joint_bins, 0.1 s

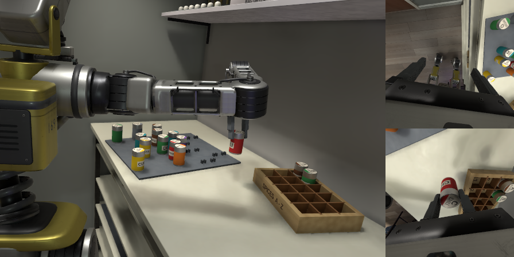R joints 76 109 -68 101 -89 109 -27, 213 -577 172, -20 -6 -98, 33 -95 -1, 42. L joints 117 20 -91 93 -64 97 -106, 402 37 271, 0 0 -100, 0 -100 0, 110. Torso joints 395. Base. Camera -685 -275 444, 95 -16 -27, -14 -99 10

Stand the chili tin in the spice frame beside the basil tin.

117 134 130 112 128 118 100 84 128 128 128 128 128 128 128 255 127 128 128 128
